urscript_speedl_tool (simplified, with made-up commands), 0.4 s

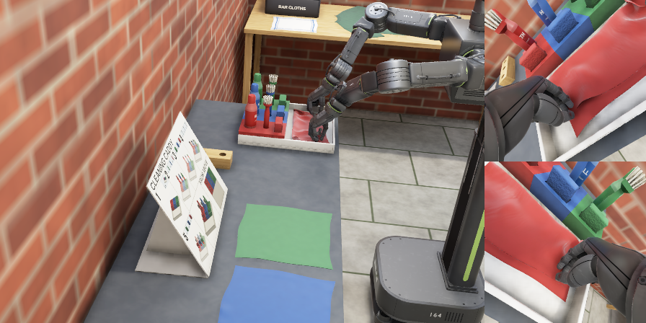R 341 968 2082, 14 99 -2, -98 14 13, 4, tips 13 31 105, 20 47 105, 5 48 105, -8 34 55, -18 33 50. L 327 968 1873, 14 99 -1, 98 -14 -12, 3, tips 12 -31 104, 19 -48 105, 5 -47 105, -8 -34 55, -18 -33 50. Base. Camera 996, 2 50 87, 100 -4 0

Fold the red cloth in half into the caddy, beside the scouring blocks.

right: speedl(in_tool([0.001, -0.003, -0.017, 0.00, 0.00, 0.00]), a=5)
right: rq_move(243)
right: set_thumb([0.000, 0.000, 0.000])
right: set_index([0.000, 0.000, 0.000])
right: set_middle([0.000, 0.000, 0.000])
right: set_ring([0.000, 0.000, 0.000])
right: set_little([0.000, 0.000, 0.000])
left: speedl(in_tool([-0.001, 0.003, -0.017, 0.00, 0.00, 0.00]), a=5)
left: rq_move(243)
left: set_thumb([0.000, 0.000, 0.000])
left: set_index([0.000, 0.000, 0.000])
left: set_middle([0.000, 0.000, 0.000])
left: set_ring([0.000, 0.000, 0.000])
left: set_little([0.000, 0.000, 0.000])
set_base([0.000, 0.000, 0.000])
